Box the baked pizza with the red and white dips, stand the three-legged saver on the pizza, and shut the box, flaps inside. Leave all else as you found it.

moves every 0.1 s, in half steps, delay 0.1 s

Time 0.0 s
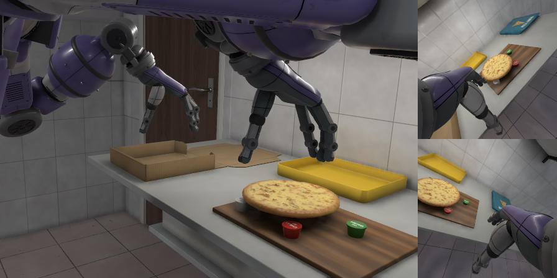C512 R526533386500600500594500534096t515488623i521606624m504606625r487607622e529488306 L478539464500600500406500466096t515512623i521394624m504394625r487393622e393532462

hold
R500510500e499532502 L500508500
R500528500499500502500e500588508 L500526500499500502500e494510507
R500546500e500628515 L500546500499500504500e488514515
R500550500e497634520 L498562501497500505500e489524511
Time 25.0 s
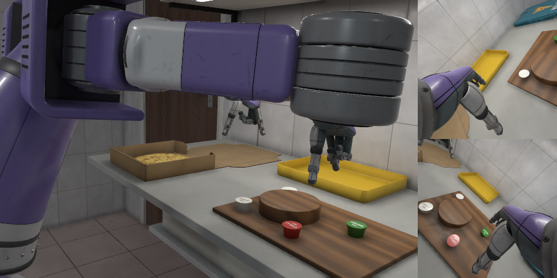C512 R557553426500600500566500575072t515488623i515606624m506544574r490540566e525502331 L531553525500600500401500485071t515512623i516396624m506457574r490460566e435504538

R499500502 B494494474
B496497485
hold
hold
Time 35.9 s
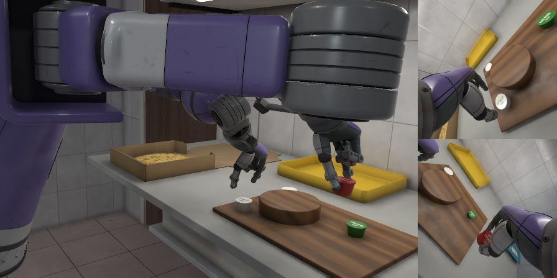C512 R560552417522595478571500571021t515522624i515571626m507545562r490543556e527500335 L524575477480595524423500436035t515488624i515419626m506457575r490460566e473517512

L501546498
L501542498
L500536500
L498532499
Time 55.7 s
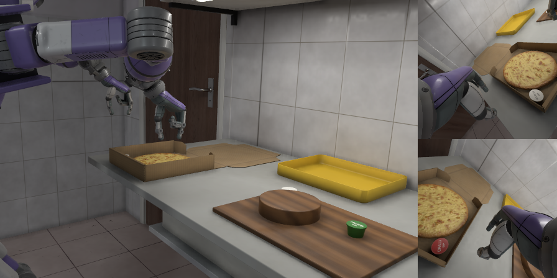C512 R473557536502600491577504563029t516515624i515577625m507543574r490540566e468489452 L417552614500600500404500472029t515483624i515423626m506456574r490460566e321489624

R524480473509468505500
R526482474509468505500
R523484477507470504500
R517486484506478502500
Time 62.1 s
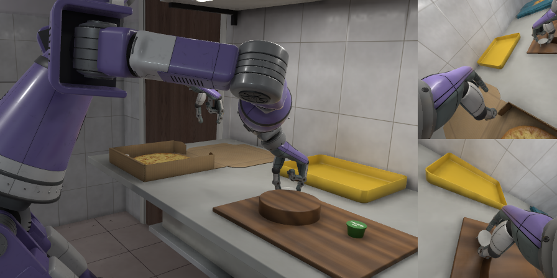C512 R556585500500600500597500525026t516518624i515576626m506543573r490540565e522506425 L502552579500600500400500493029t515483624i515423626m506456574r490460566e410489609

Rt500504500i500495500m500500501
Rt500501500i500498500
Rt499502499i500497499m500500499r500500498
Rt499504499i500495499m500500498r500500497
Rt500504499m500500497
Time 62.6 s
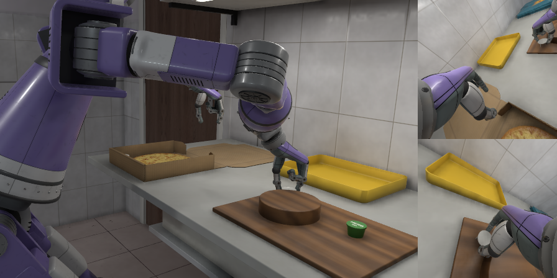C512 R556585500500600500597500525023t515519624i515573625m506543573r490541564e522506425 L502552579500600500400500493029t515483624i515423626m506456574r490460566e410489609

Rt501504500r500500498
hold
hold
hold
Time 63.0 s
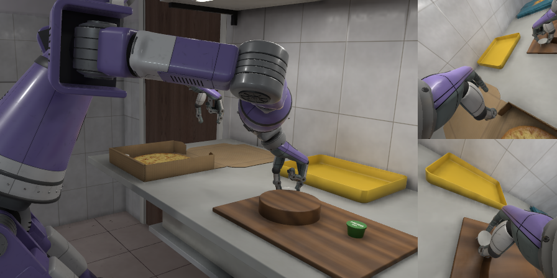C512 R556585500500600500597500525023t515519625i515572625m506543571r490541563e522506425 L502552579500600500400500493029t515483624i515423626m506456574r490460566e410489609

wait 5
R500498500
R500484500e501486498
R500468500e501476496
R500460500
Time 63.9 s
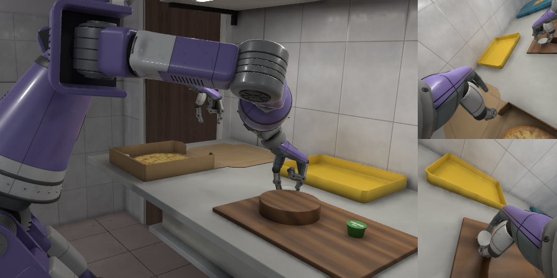C512 R556582500500600500597500525023t515519625i515572625m506543571r490541563e522503425 L502552579500600500400500493029t515483624i515423626m506456574r490460566e410489609

R498458499
R497452495500494500500
R493452488500488500500
R485450477500480500500
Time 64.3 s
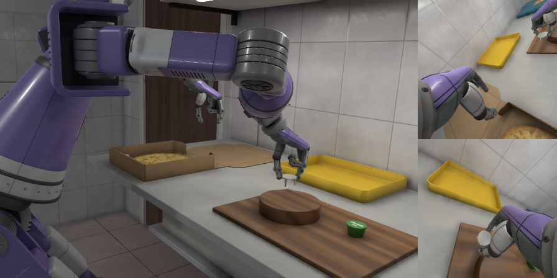C512 R556572499500600500596500527023t515519625i515572625m506543571r490541563e521499420 L502552579500600500400500493029t515483624i515423626m506456574r490460566e410489609

R478450467500470500500e477468440
R474452460500464500500
R474454458500464500500
R474458460499464502500
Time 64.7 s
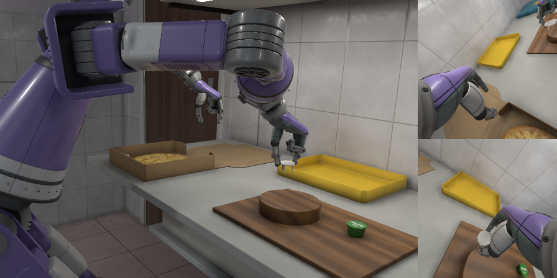C512 R551562492500600500587500549023t515519625i515572625m506543571r490541563e514493406 L502552579500600500400500493029t515483624i515423626m506456574r490460566e411489609

R473458462499464502500
R477466469500472500500
R485474477500480500500
R493488488499490502500
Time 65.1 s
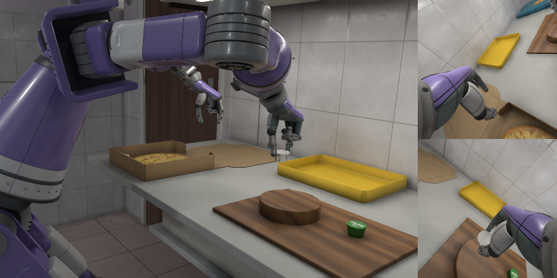C512 R546553485501600500574499567023t515519625i515572625m506543571r490541563e507492395 L502552579500600500400500493029t515483624i515423626m506456574r490460566e410489609

hold
R500500500
R502500501500500500500
hold
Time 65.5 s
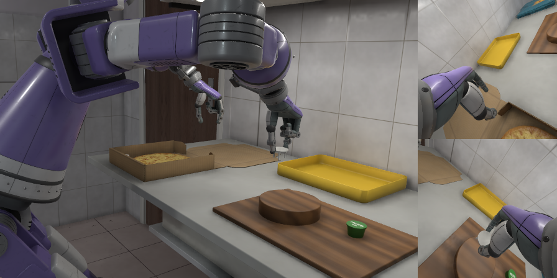C512 R545552484500600500572500570023t515519625i515572625m506543571r490541563e507491395 L502552579500600500400500493029t515483624i515423626m506456574r490460566e411489609

R500500500
B500503502
B499508505
B498513508
B498518511
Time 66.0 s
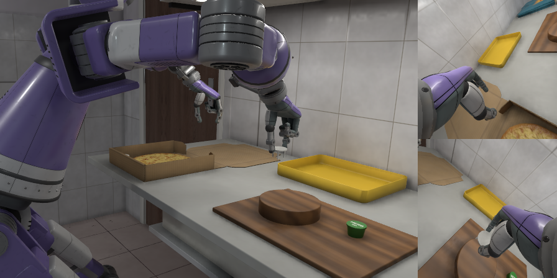C512 R544552488500600500571500571023t515519625i515572625m506543571r490541563e506491399 L499552583500600500400500492029t515483624i515423626m506456574r490460566e407489612

B498523513
B498527516
B497531518
B496533520
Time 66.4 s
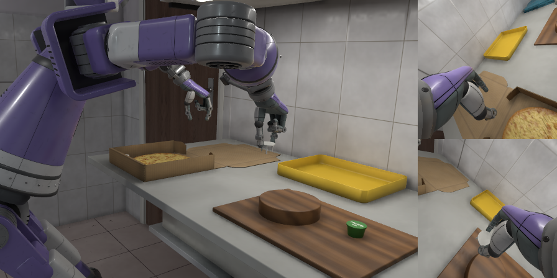C512 R537552504500600500567500574023t515519625i515572625m506543571r490541563e504491413 L489552597500600500401500487029t515483624i515423626m506456574r490460566e395489622

B496535521
B496535521
B496536522
B496536522
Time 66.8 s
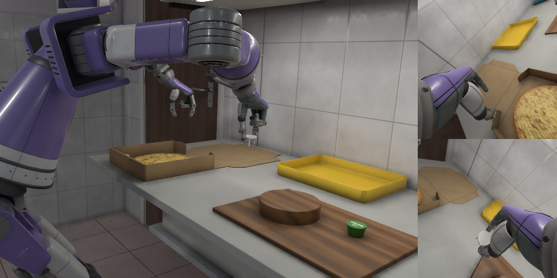C512 R527552526500600500562500578023t515519625i515572625m506543571r490541563e500491433 L473552615500600500402500480029t515483624i515423626m506456574r490460566e378489634

B497533520
B497531518
Rt499504499m500500499 B497528517
B497524515
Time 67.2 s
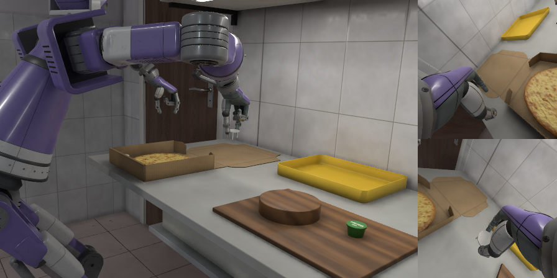C512 R517552545500600500558500582023t515519625i515572625m506543571r490541563e496491450 L457552631500600500403500475029t515483624i515423626m506456574r490460566e362489644

B498520512
B499516509
B499510506
B499505503
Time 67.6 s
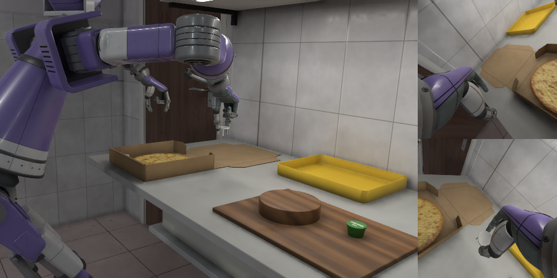C512 R511552554500600500555500583023t514519624i515573625m506543570r490541563e493491459 L449552639500600500404500472029t515483624i515423626m506456574r490460566e353489648

hold
R501500498
hold
hold
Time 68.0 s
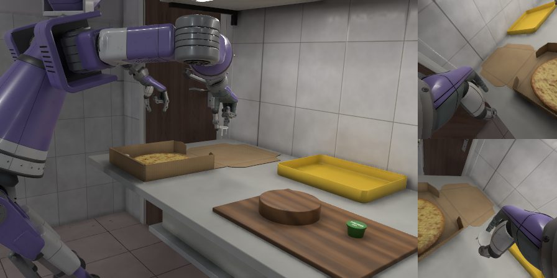C512 R511552554500600500555500583023t514519624i515573625m506543570r490541563e493491459 L449552638500600500404500472029t515483624i515423626m506456574r490460566e353489648

hold
hold
R478506513500502500500
R452514524500504500500
R437520535500506500500t501504500
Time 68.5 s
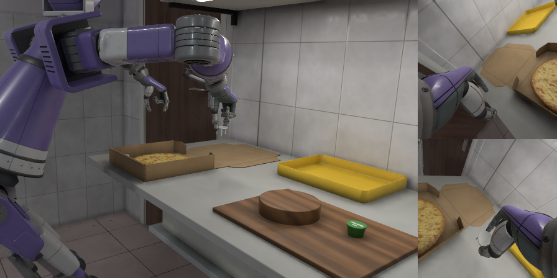C512 R508553556500600500556500583023t514519624i515573625m506543570r490541563e494492462 L449552638500600500404500472029t515483624i515423626m506456574r490460566e353489648

R429522539500508500500
R425522540500508500500e523504562
R425522540500508500500e522504572
R425522540500506500500e520506580
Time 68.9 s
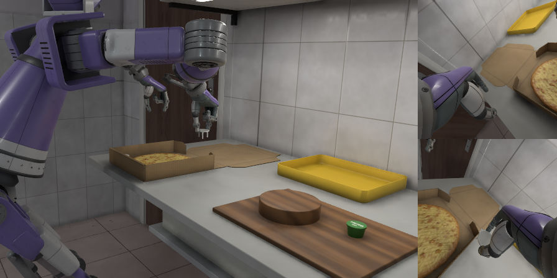C512 R492558564500600500561500579023t515519625i515572625m506543570r490541563e499493476 L449552639500600500404500472029t515483624i515423626m506456574r490460566e353489648

R426524538500506500500
R423522539500508500500
R425522542500508500500
R427524540500508500500
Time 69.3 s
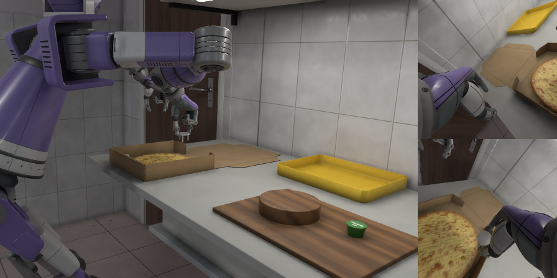C512 R476563573500600500565500576023t515519625i515572625m506543570r490541563e502497496 L449552638500600500404500472029t515483624i515423626m506456574r490460566e353489648

R430528537500506500500e489526596
R445538529500504500500e486528577
R464548517500504500500e489536549
R484552506e494536523
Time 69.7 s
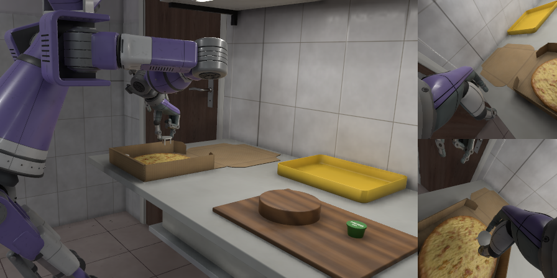C512 R462570580500600500568500573023t515519625i515572625m506543570r490541563e499504513 L449552639500600500404500472029t515483624i515423626m506456574r490460566e353489648

R498546501
R500542500
R500534500
R500524500
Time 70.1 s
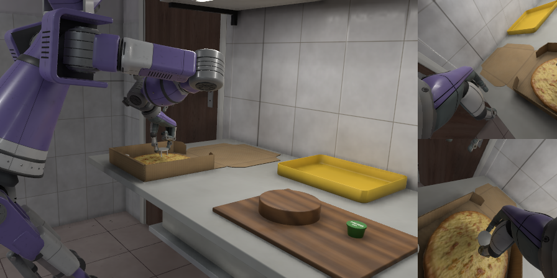C512 R461580581500600500569500573023t515519625i515572625m506543570r490541563e498510514 L449552638500600500404500472029t515483624i515423626m506456574r490460566e353489648

R500518500
R500510500
hold
hold
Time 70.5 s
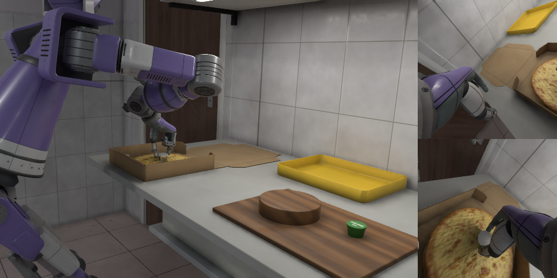C512 R461583581500600500569500573023t515519625i515573625m506543570r490541563e498512514 L449552639500600500404500472029t515483624i515423626m506456574r490460566e353489648

Rt500502500i500498500 Lt500506501i500495500
Rt501500500i500499500 Lt500512501i500489500
Rt500499500i500501500 Lt500516500i500485500
Rt500498500i500502500 Lt500517500i500483500
Rt500498500i500503500 Lt500517498i500484498
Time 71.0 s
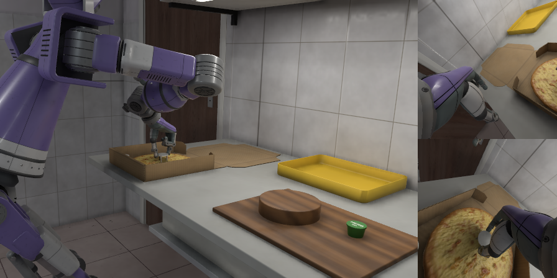C512 R461583581500600500569500573025t515518625i515574626m506543570r490541563e498512514 L449552639500600500404500472050t515497625i515408626m506456574r490460566e353489648

Rt500497500i500503500 Lt500512498i500489498
Rt500492500i500508500m500500502r500500502
Rt500488500i500512500m500500503
Rt500485500i500516500m500500503r500500503
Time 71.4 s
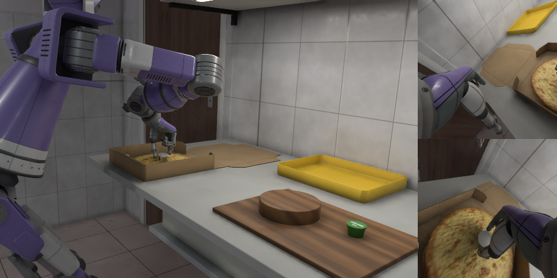C512 R461583581500600500569500573034t515512625i515581626m506543571r490540564e498512514 L449552639500600500404500472072t515512623i515395624m506456574r490460566e353489648

Rt500483500i500517500
Rt500483498i501516498m500500501
Rt500489498i501510498
hold
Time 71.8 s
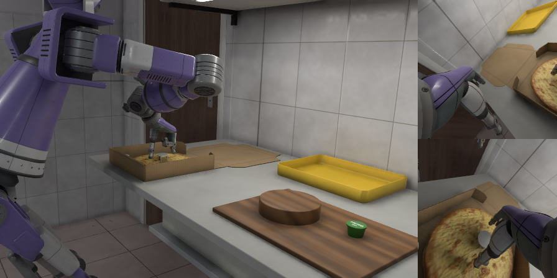C512 R461583581500600500569500573066t515491624i515601625m506543574r490540566e498512514 L449552639500600500404500472072t515512623i515394623m506456574r490460566e353489648

hold
hold
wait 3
R500492500
R500474500
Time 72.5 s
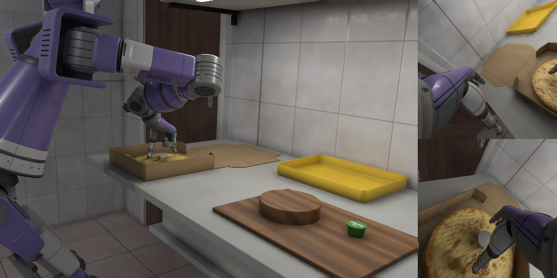C512 R461583581500600500569500573071t515488623i515605624m506543574r490540566e498512514 L449552639500600500404500472072t515512623i515394623m506456574r490460566e353489648

R502458501e507468498 L506504493499496502500
R506452500499500502500e508460494 L517510482496492507500
R529456500494504507500 L532516467492486512500
R559464497488508513500 L541522455491480518500
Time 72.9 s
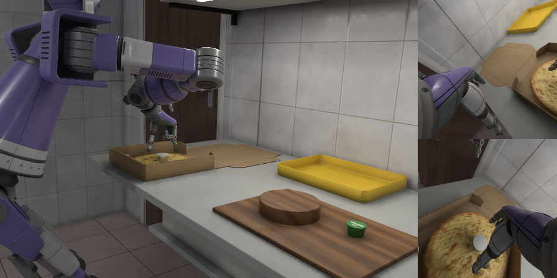C512 R462574581499600499569501572071t515488623i515605624m506543574r490540566e499504512 L451554636497600498405496468072t515512623i515394623m506456574r490460566e361488649

R582468497485512517500 L546526450490478520500
R592474496482512520500 L549528449490478520500e606490489
R594478498482512520500 L546528450490478520500e602488482
R594478496482514520500 L546528450490478520500
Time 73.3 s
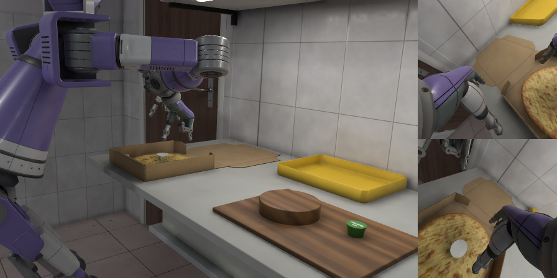C512 R482567579483598486574521564071t515488623i515605624m506543574r490540566e501497502 L462560623481597487415477452072t515512623i515394623m506456574r490460566e383485647

R580482497485512517500 L540524459491480518500
R559488497491508512500 L529516469494486513500
R535492499494504507500 L518508480496492507500
R515496500 L506504491
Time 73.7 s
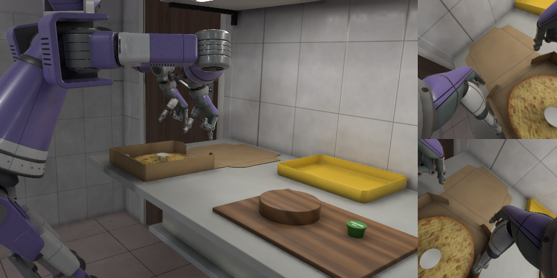C512 R495564579473594480575534557071t515488623i515605624m506543574r490540566e501496500 L468564616473594480424467445072t515512623i515394623m506456574r490460566e397487643

hold
hold
hold
hold
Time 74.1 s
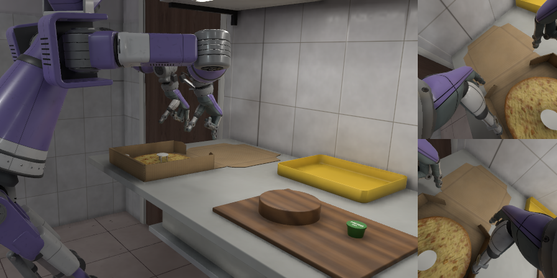C512 R496564579473594480575534556071t515488623i515605624m506543574r490540566e501495500 L468564615473594480424466444072t515512623i515394623m506456574r490460566e397487643

hold
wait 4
R502514501494500507500 L504512501496498507500
R504528501490500514500 L506528502490498514500
R506542500490502514500e498516522 L504542501490500514500
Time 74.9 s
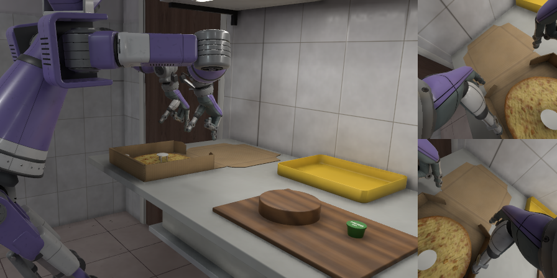C512 R496566579469592477574538555071t515488623i515605624m506543574r490540566e501497502 L468566615469592477426462445072t515513623i515394623m506456574r490460566e399489642

R502550499491500510500 L500550500493502511500
R495548497 L495548497497500505500
R488544492499500502500 L490542491e507518498
R481526487 L482526483e498504501
